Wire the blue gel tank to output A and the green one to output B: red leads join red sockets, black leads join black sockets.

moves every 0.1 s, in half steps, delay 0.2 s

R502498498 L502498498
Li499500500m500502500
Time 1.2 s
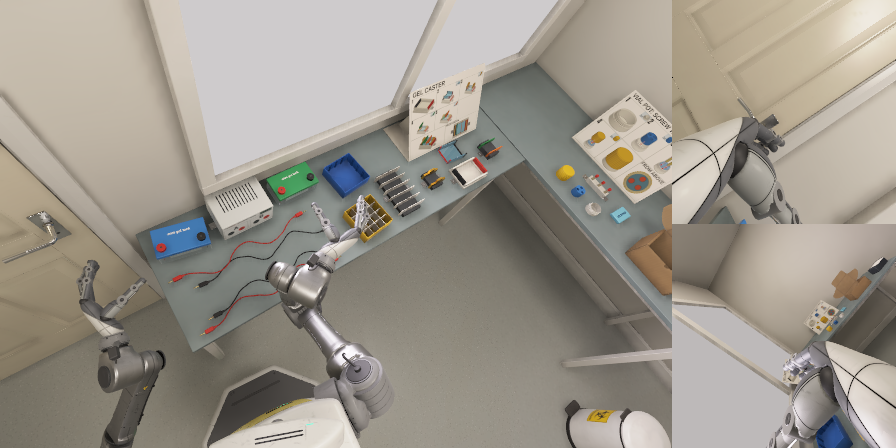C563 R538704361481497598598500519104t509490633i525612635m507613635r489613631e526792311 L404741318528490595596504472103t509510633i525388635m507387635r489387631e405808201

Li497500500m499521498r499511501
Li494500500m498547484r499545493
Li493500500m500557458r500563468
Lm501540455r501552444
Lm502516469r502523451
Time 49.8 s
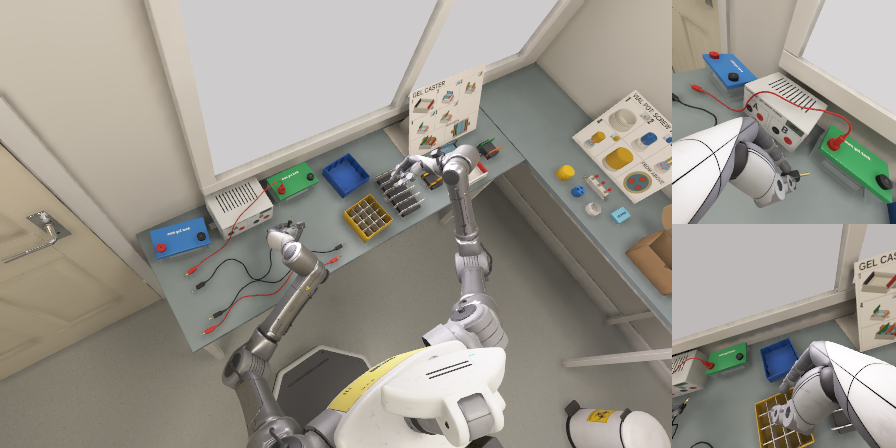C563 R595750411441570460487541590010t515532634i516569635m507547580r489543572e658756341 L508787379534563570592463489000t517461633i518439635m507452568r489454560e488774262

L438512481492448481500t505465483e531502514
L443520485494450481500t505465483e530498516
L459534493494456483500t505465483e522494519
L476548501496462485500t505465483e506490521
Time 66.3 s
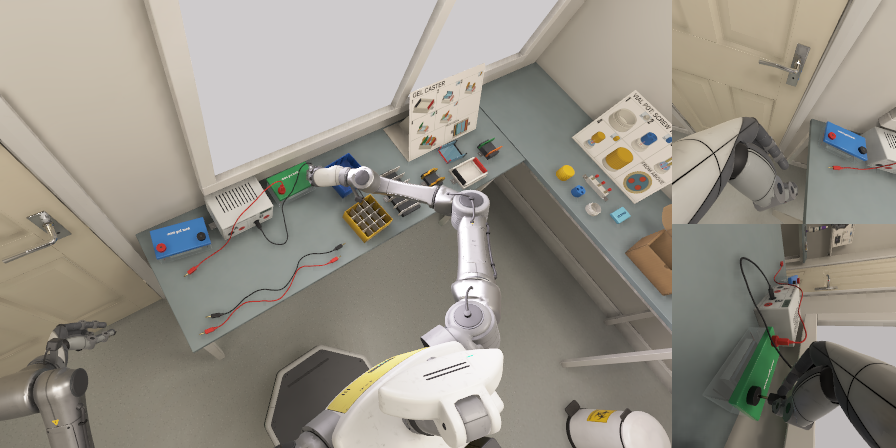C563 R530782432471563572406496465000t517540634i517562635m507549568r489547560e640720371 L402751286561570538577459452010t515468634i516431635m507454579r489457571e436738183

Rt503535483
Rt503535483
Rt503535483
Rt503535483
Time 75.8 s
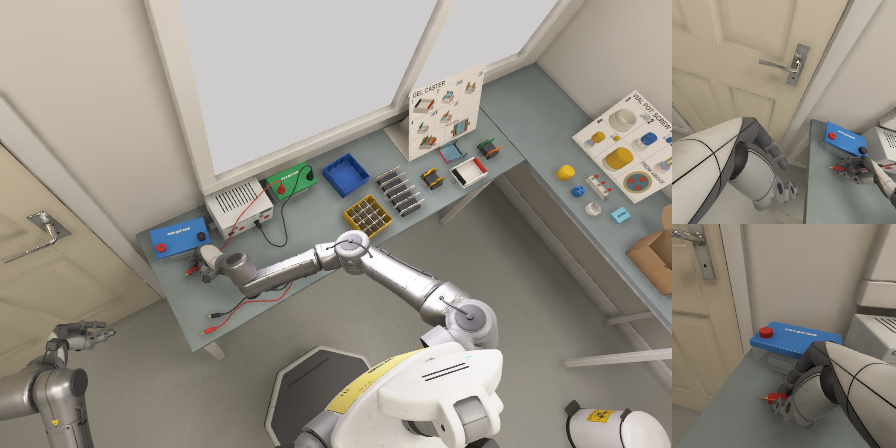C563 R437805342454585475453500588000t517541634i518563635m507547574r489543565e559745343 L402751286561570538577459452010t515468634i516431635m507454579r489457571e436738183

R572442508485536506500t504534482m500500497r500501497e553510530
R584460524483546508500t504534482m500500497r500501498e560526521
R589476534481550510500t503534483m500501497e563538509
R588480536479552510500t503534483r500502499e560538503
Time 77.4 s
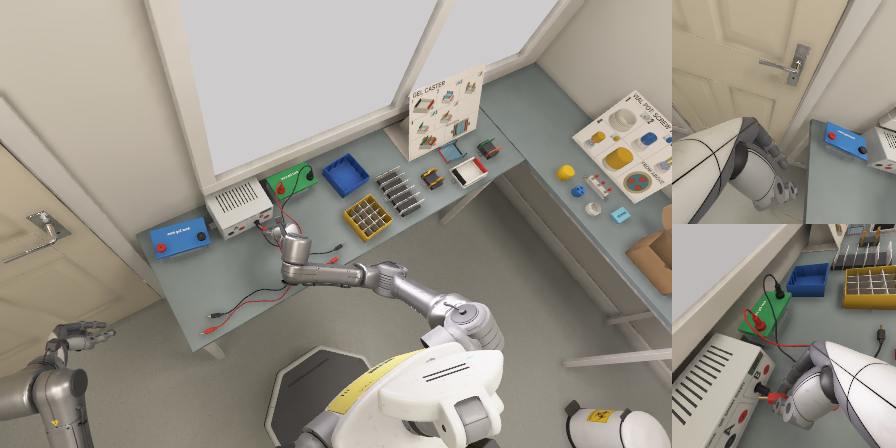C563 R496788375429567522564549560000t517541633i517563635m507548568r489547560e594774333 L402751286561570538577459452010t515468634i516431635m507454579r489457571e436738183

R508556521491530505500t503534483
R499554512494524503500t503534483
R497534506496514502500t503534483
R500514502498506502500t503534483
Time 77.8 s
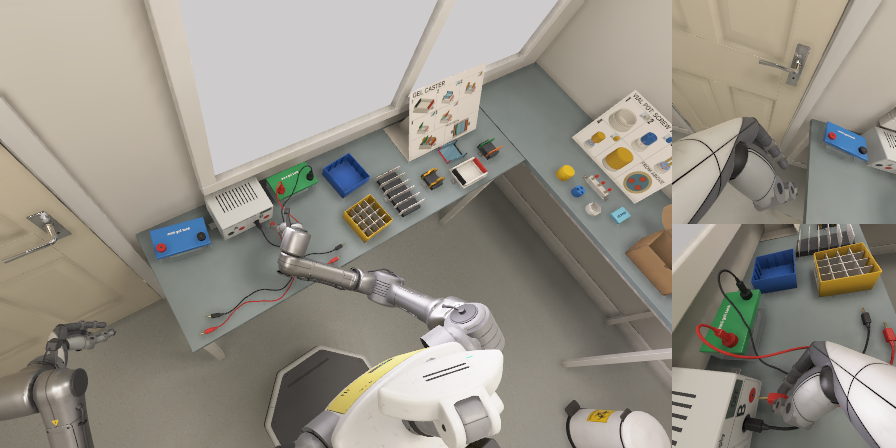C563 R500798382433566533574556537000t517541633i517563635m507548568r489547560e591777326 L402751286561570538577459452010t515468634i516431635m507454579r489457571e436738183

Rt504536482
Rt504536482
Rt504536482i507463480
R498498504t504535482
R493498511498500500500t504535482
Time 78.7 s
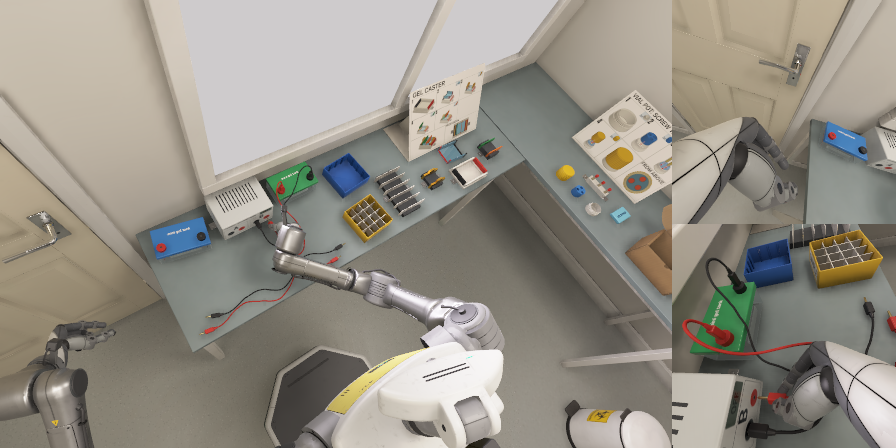C563 R498801385434567535575558532000t517541633i518563635m507548568r489547560e588776325 L402751286561570538577459452010t515468634i516431635m507454579r489457571e436738183

R497498510t504535482
R497500506500500500500t504535482
Rt504535482
Rt504535482
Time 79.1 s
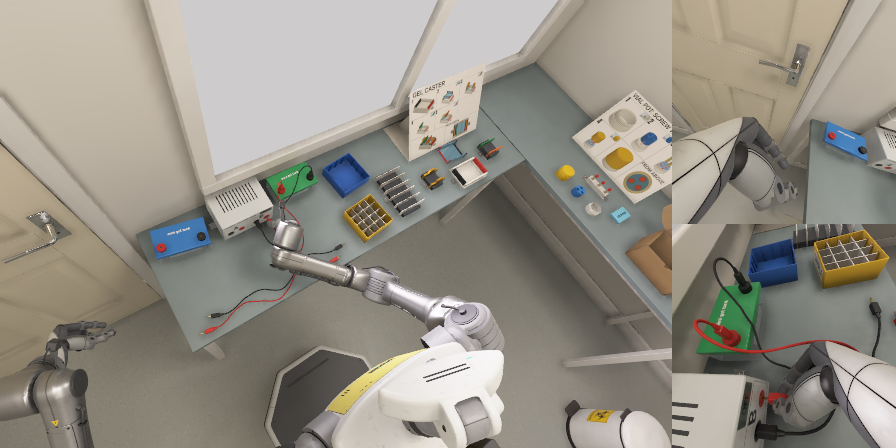C563 R497801387434567535575557532000t517541633i517563635m507548568r489547560e586775327 L402751286561570538577459452010t515468634i516431635m507454579r489457571e436738183

Rt504535482
Rt504535482
Rt505538480i508461478
R500498504t506540478i509458475
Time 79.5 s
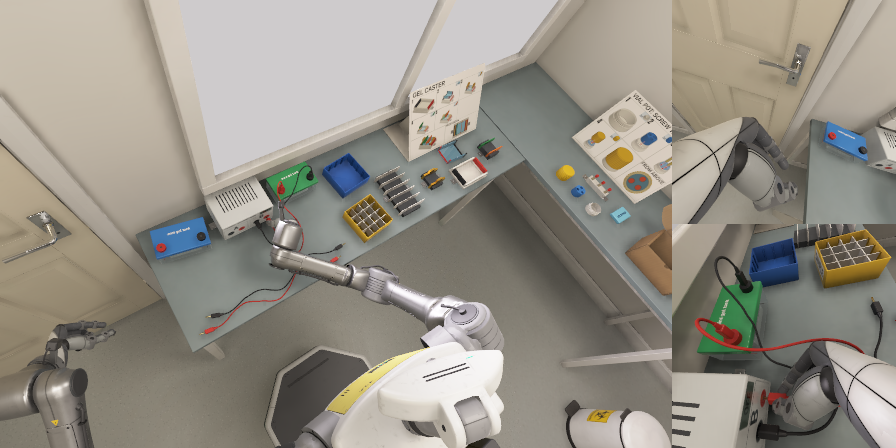C563 R496801387434567535575557532000t517541633i517563635m507548568r489547560e586774327 L402751286561570538577459452010t515468634i516431635m507454579r489457571e436738183

R497498510t506541477
R495498511t505540477i509458474
R497500512t505540477
R497500512t505540477i509457474
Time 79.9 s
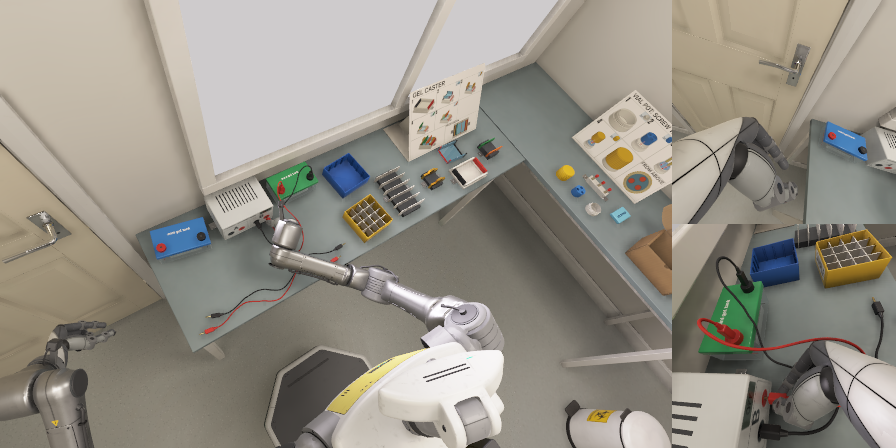C563 R496801388434567535575557532000t517541633i517564635m507548568r489547560e586774328 L402751286561570538577459452010t515468634i516431635m507454579r489457571e436738183

R494500513t505539478
Rt505539478
R494500513t505539478
Rt505539478
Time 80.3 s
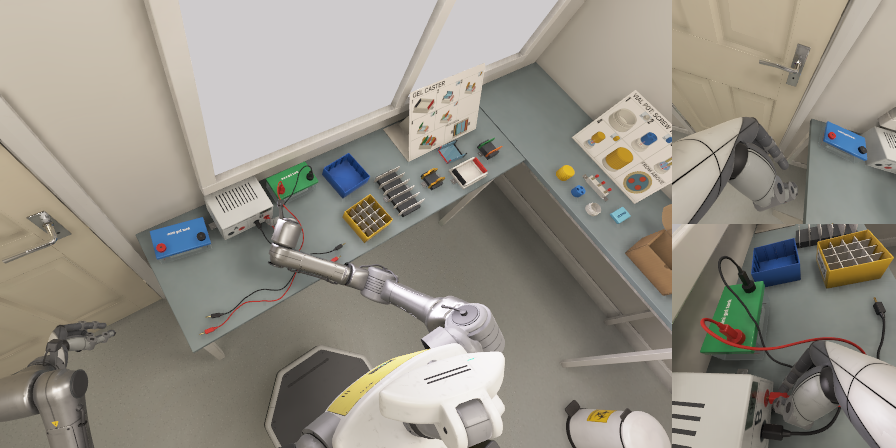C563 R495800389434567534575557532000t517542633i517564635m507548568r489547560e585773328 L402751285561570538577459451010t515468634i516431635m507454579r489457571e436738183

R494500513t505539478
R497500512t505539478
Rt505539478
Rt505539478
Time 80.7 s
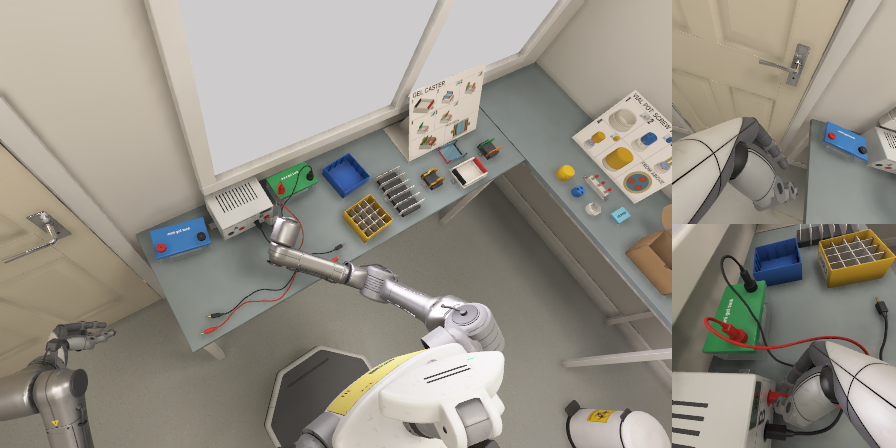C563 R495801389434567534576557532000t517543633i517565635m507548568r489547560e584773328 L402751286561570538577459452010t515468634i516431635m507454579r489457571e435738183

Rt505539478
Rt505539478
Rt505539478
Rt504534482i508462479
R501500506t501515494i503483494
R506500499t500499500i500501500
R506500497
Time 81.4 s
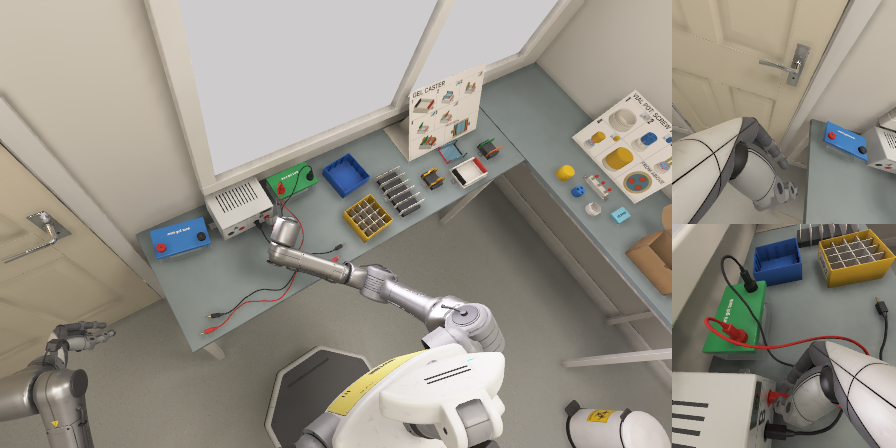C563 R495800389434567534575557532000t517542633i517564635m507548568r489547560e584773329 L402751285561570538577459452010t515468634i516431635m507454579r489457571e435738183

R507500495i500501500
Rt500501500i500501500
R507498495t500500499i500502500
Rt499495500i499504500m500500502r500499502
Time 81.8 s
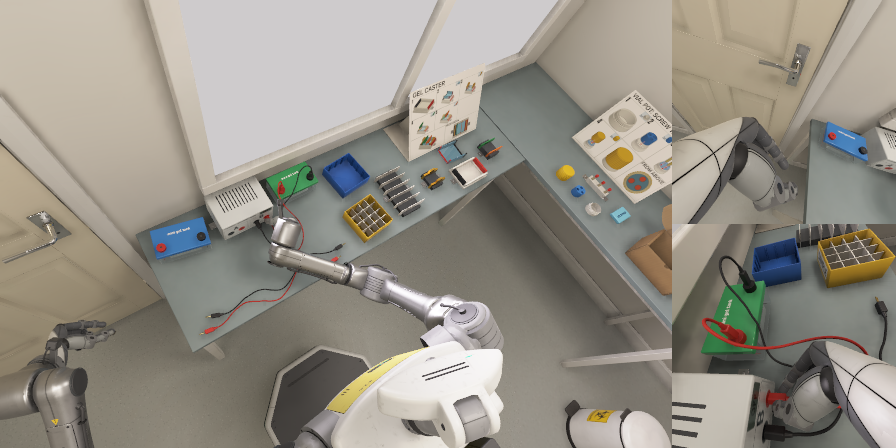C563 R495801389434567535575557532002t517539633i517566636m507548568r489547560e585774328 L401751286561570538577459452010t515468634i516431635m507454579r489457571e436738183

Rt499493500r500498505
Rt499494501i500501500m500499507r500499506
Rm500499504r500499506
Rm500497505r500499505
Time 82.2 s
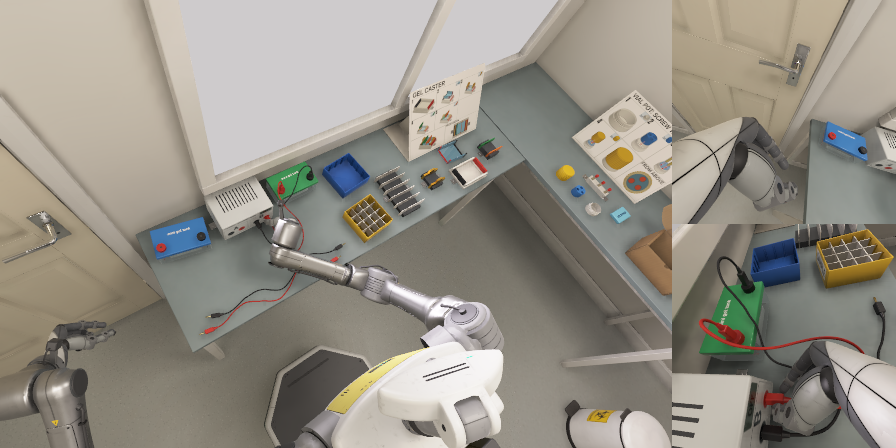C563 R496801389434567535575557532010t516534633i516570636m507548570r489545564e585774327 L402751286561570538577459452010t515468634i516431635m507454579r489457571e436738183

R513486493m500498504r500498504
R526472483e516504502
R528458463504490498500e526508501
R521450440509478495500m499501502r500500501e529512497
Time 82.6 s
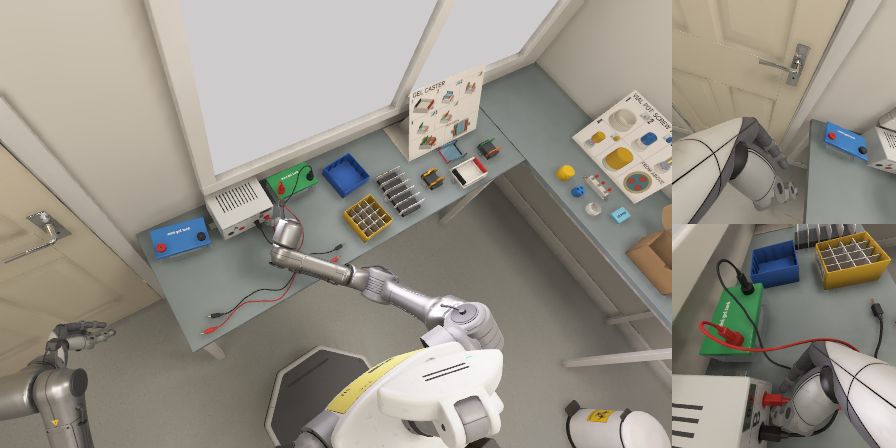C563 R497799388434567535575557532010t515532634i517570636m507545577r489543570e586774327 L401751286561570538577459452010t515468634i516431635m507454579r489457571e436738183

R501450424513466491500e523508497
R480458413517456490500e512502501
R466464408519450490500m500501501e507498507
R463468405519448490500m500501501e501496510
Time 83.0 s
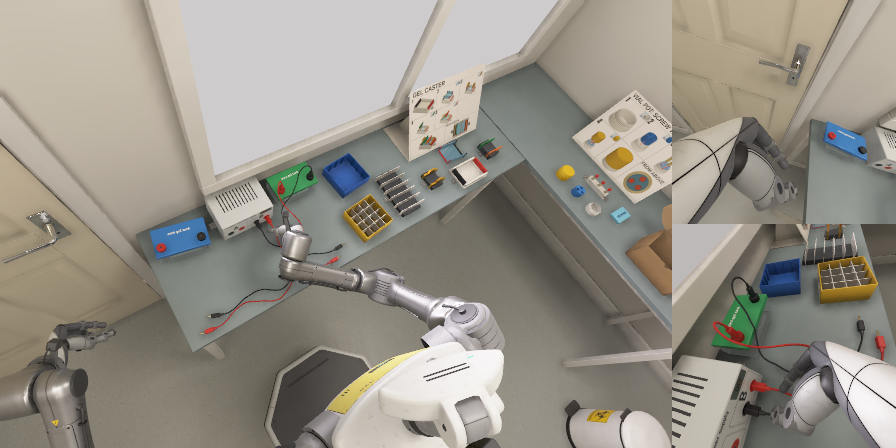C563 R499789375432568528571551549010t515532634i517570636m507546579r489543571e592776327 L402751286561570538577459452010t515468634i516431635m507454579r489457571e436738183

R462470407519448490500m500501501e497492512
R462476407519448490500e492490513
R463482405517448490500e488488515
R463490403517446490500e484488514
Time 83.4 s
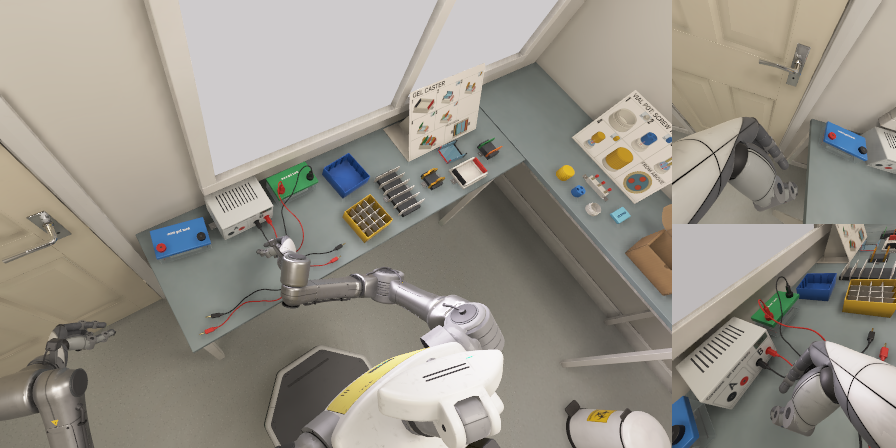C563 R491783355430570512551537578011t515532634i517570636m507547580r489543571e592776328 L402751286561570538577459452010t515468634i516431635m507454579r489457571e436738183

R461496405517448490500e482486514
R461504405519448490500e478484514
R461510405519448490500e475484511
R461518405517448490500e473484509
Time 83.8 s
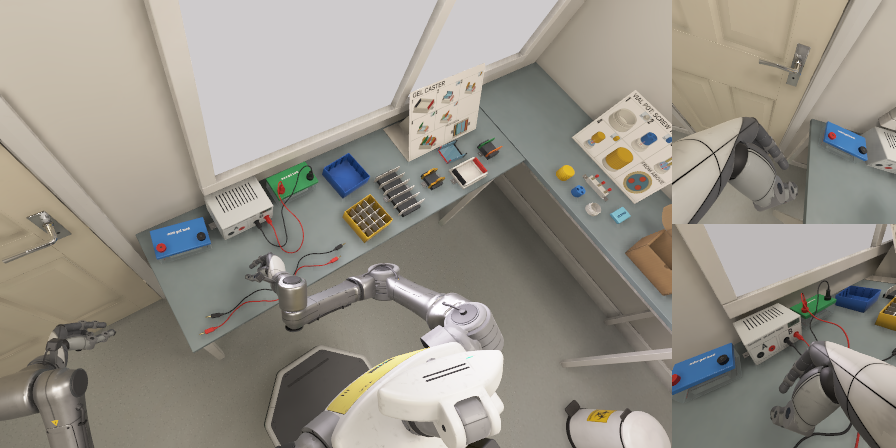C563 R483782334434575497521522595011t515532634i517570636m507547580r489543571e589773331 L402751286561570538577459452010t515468634i516431635m507454579r489457571e436738183

R461520405517448490500e467482508
R461524403517448490500e463480506
R462530413517452492500e461482504
R462536427513458493500e464484500
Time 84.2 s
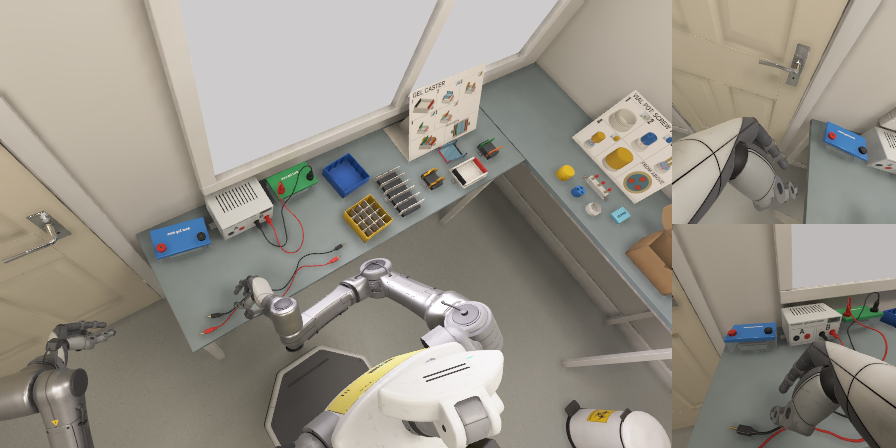C563 R474787314444581485486508599011t515532634i517570636m507547580r489543571e583770333 L402751286561570538577459452010t515468634i516431635m507454579r489457571e436738183

R469540454509470495500e474490497
R476538477504482498500e484494496
R489526491502492500500
R498510498
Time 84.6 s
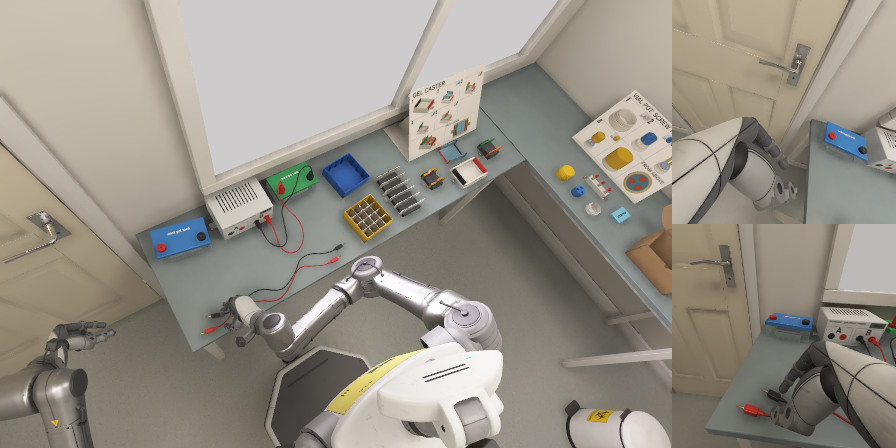C563 R467795301453586480461500592011t515532634i517570636m507547580r489543571e576767333 L402751286561570538577459452010t515468634i516431635m507454579r489457571e436738183

R502500500
hold
R500500500
R493506495
R481514490
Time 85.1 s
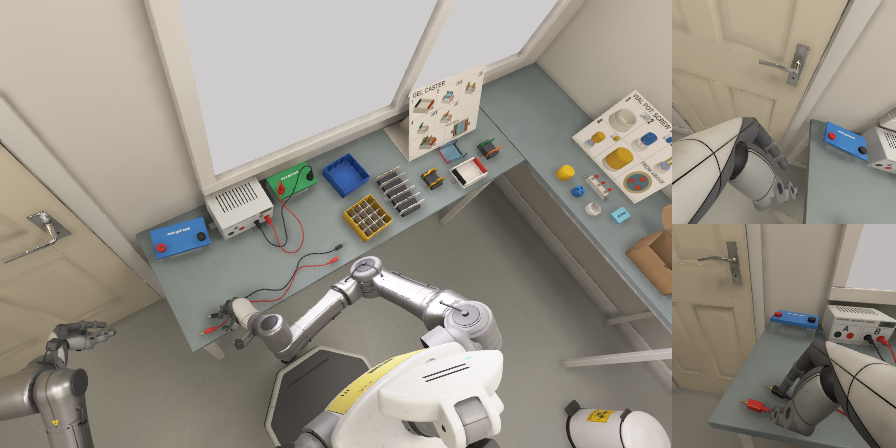C563 R466797300453586479459500591011t515532634i517570636m507547580r489543571e576767332 L402751286561570538577459452010t515468634i516431635m507454579r489457571e436738183

R471520487
R468524484
R473526489
R483524492e485498488
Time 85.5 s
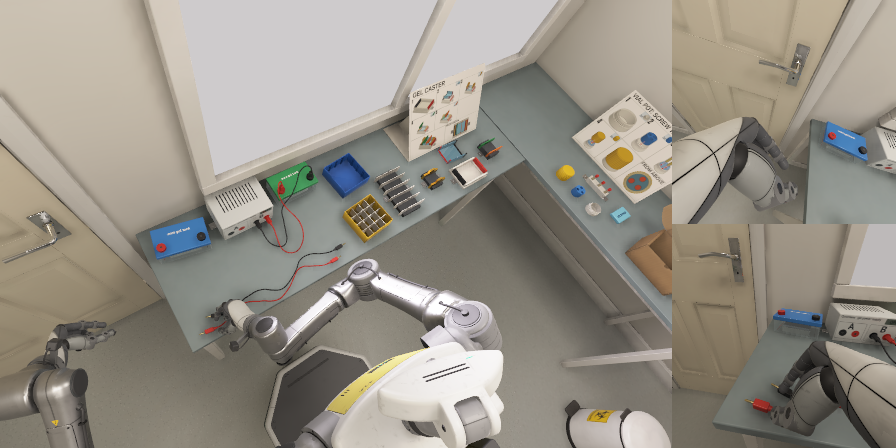C563 R462800298453586479459500591011t515532634i517570636m507547580r489543571e573767329 L402751286561570538577459452010t515468634i516431635m507454579r489457571e436738183

R493520495
R496518496500498500500
R500512498
R502504498
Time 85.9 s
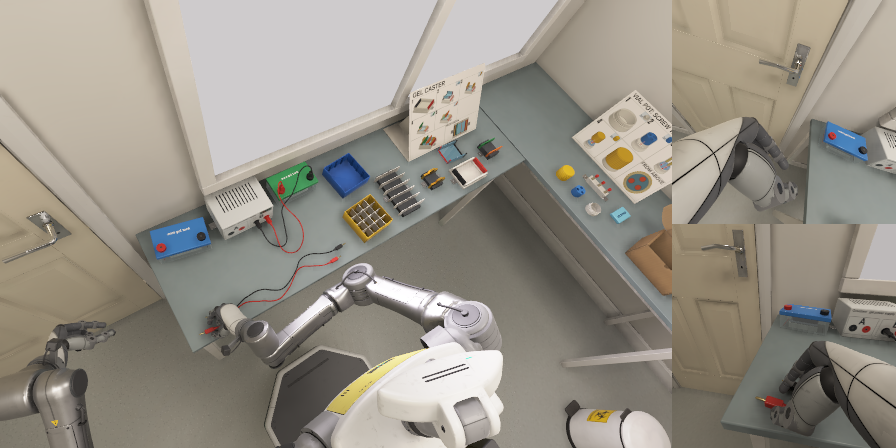C563 R457806297453586479459500591011t515532634i517570636m507547580r489543571e570767326 L402751286561570538577459452010t515468634i516431635m507454579r489457571e436738183

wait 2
R502498500i500498500
R502494500t500503501i500494500
Ri500494500
Rt501505500i501494500
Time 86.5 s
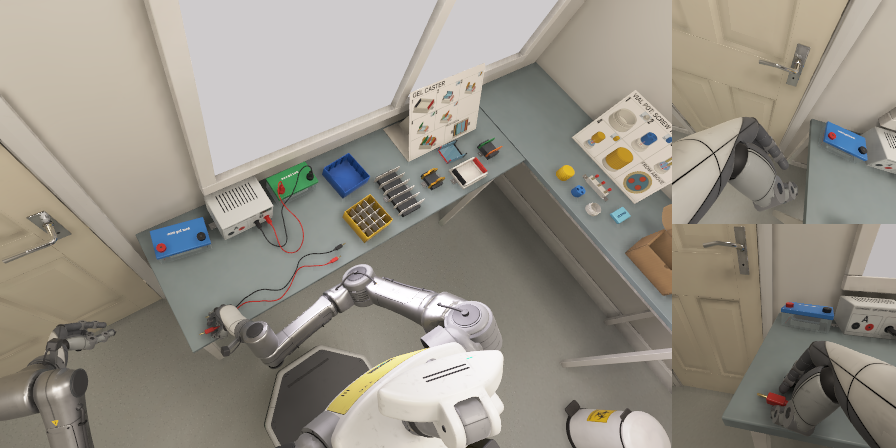C563 R457807296454586478458500591010t516532634i517569636m507547580r489543571e570768325 L402751286561570538577459452010t515468634i516431635m507454579r489457571e436738183

Rt501506500i501494500
Rt501506500i501494500
Rt501508498i501491497r500500499
Rt502522491i504477489m500500497r500500497
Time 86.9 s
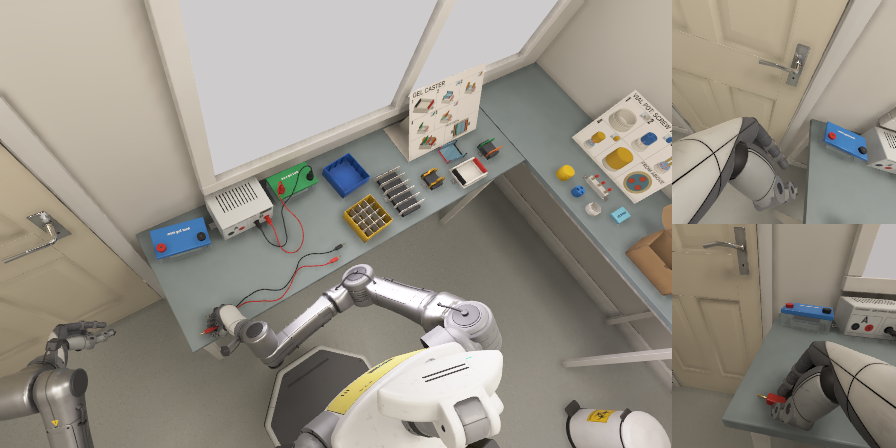C563 R457807296454586479458500591003t516536635i517563636m507547580r489543571e569768325 L402751286561570538577459452010t515468634i516431635m507454579r489457571e436738183

Rt504535482i507465480
Rt505538480i508464479m500500496r500500497
R502494500t505539480i508464479m500500497r500500497
R504474500t505538481m500500497r500500497
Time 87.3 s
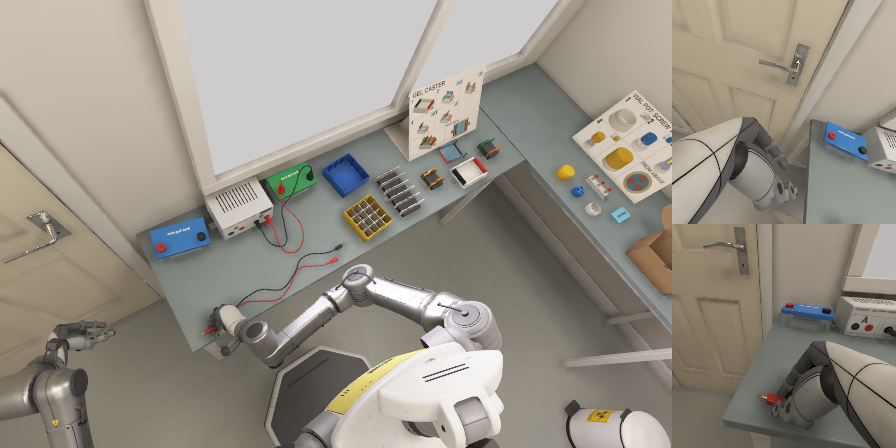C563 R457807296454586479458500591000t516537634i517560635m507547578r489543569e570768325 L402751286561570538577459452010t515468634i516431635m507454579r489457571e436738183

R505450507500504502500t505538481m500500497r500500497e493488511
R514436532498518502500t505538481m500500497r500501497e496488514
R523432563494534501500t505538481m500500497r500501497e503494510
R534444589492548501500t505538481m500500497r500501497e509504505
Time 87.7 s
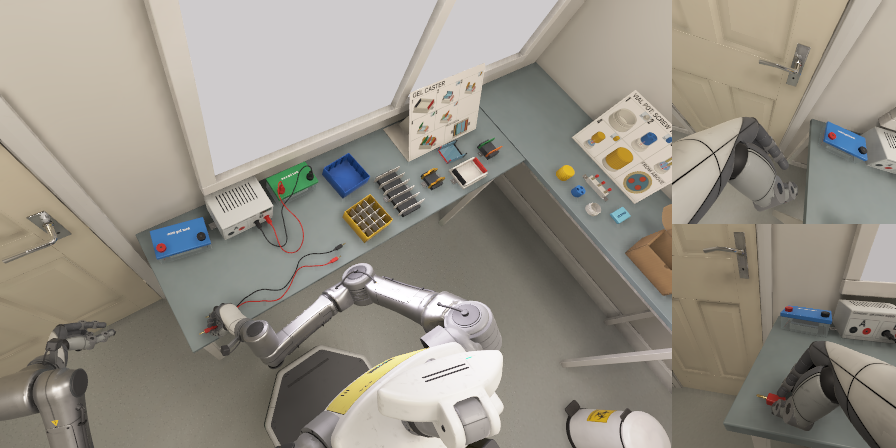C563 R457802297453586479459500591000t516538634i517560635m507547574r489543565e569767327 L402751286561570538577459452010t515468634i516431635m507454579r489457571e436738183

R540460603492556503500t505538481m500500497r500501498e512508499
R542472610492560503500t505538481m500500497r500501498e510508497
R541476612492562501500t505538481m500501498r500502499e503506494
R541482612492562501500t505538481m500501498e499504494
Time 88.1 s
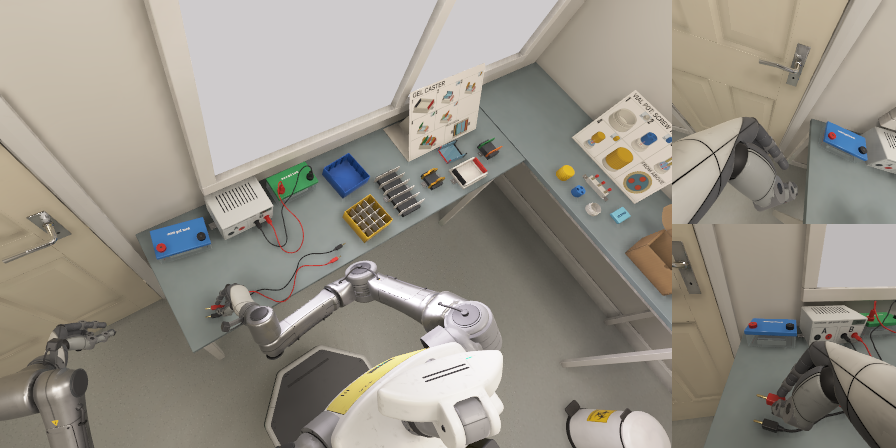C563 R463791314447584489488505599000t516538634i517560635m507548570r489545562e572767328 L402751286561570538577459452010t515468634i516431635m507454579r489457571e436738183

R541488613492562501500t505538481e494500495
R541496613492562501500t505538481e490496497
R541500613492562501500t505538481e486492498
R541506612494562501500t505538481e482488500
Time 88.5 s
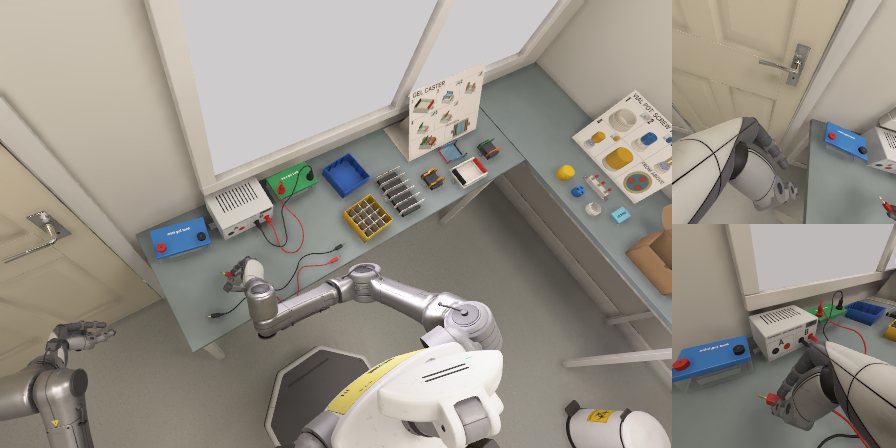C563 R471787338445583507531512594000t516538634i517560635m507549568r489547560e573768328 L402751286561570538577459452010t515468634i516431635m507454579r489457571e436738183

R538512607494560501500t505538481e478486501
R525530581494550501500t505538481e472488495
R512548554496540502500t505538481e471490487
R503558530498530502500t505538481e474492483
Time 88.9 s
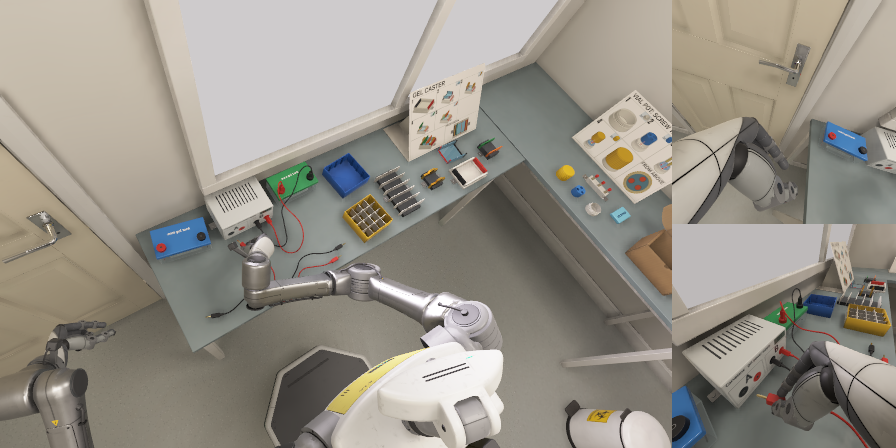C563 R479788362451583525567518572000t516538634i517560635m507549568r489547561e570766328 L402751286561570538577459452010t515468634i516431635m507454579r489457571e436738183

R498552516498520502500t505538481e477490491
R499532506500510500500t505538481e486492498
R502510502500504500500t505538481
Rt505538481
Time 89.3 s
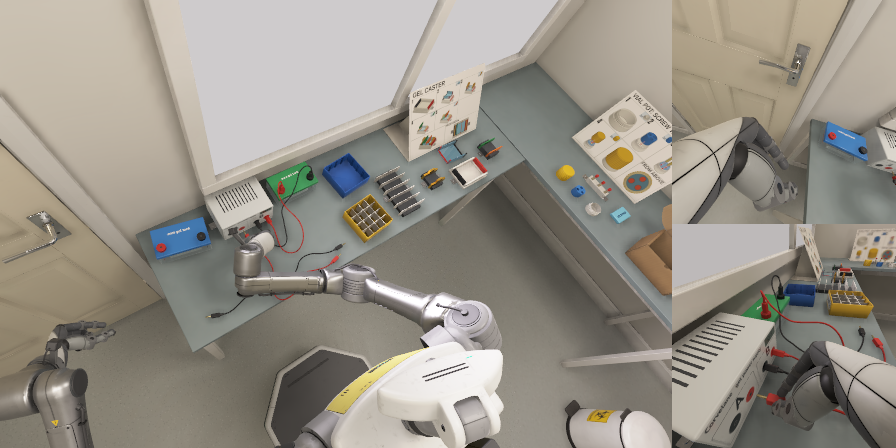C563 R480799370456584533581521555000t516538634i517560635m507549568r489547561e566765326 L402751286561570538577459452010t515468634i516431635m507454579r489457571e436738183

Rt505538481
Rt505538481
R496496504498502500500t505538481
R489494509498506500500t505538481e477476509
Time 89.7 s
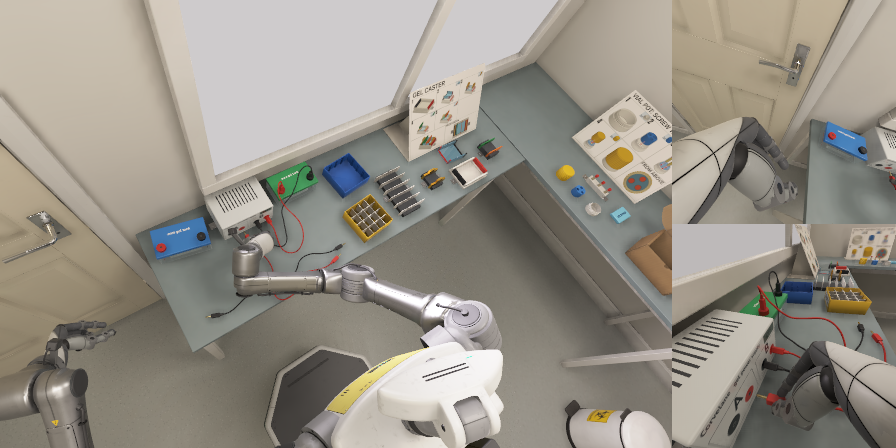C563 R480800370457584533582521553000t516538634i517560635m507549568r489547561e565764326 L402751286561570538577459452010t515468634i516431635m507454579r489457571e436738183

R488494513t505538481e478472518
R492496513t504538481e486478517
R495496511t504538481e489484511
R497496512t504538481
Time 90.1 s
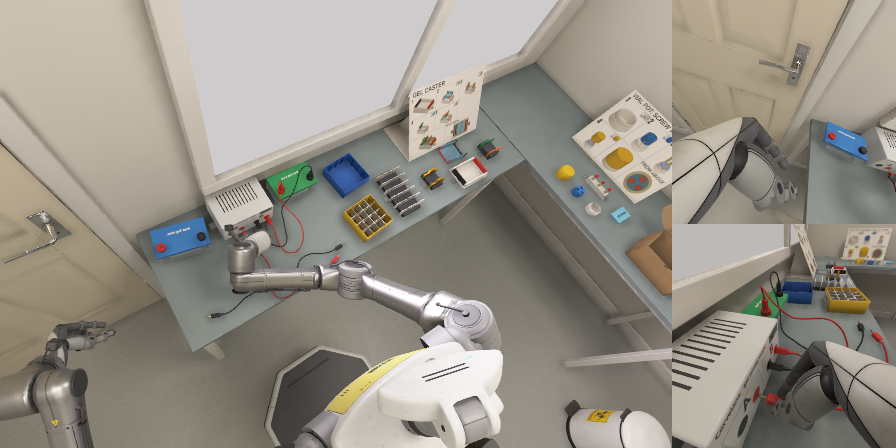C563 R477800373458584534584521551000t516538634i517560635m507549568r489547561e562761328 L401751286561570538577459452010t515468634i516431635m507454579r489457571e436738183

R499498508t504538481
Rt504538481
R500498502t504538481
Rt504538481
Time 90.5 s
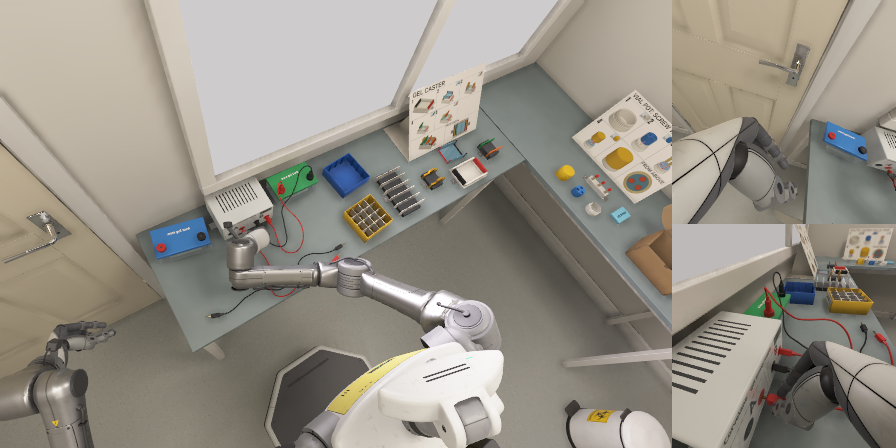C563 R476800374458584534584521551000t516538634i517560635m507549568r489547561e561759329 L402751286561570538577459452010t515468634i516431635m507454579r489457571e436738183

R502498502t505541478i509461476
R499498506t505543477i509459474
R495498509t505543476i509458473
R495498511t505543476
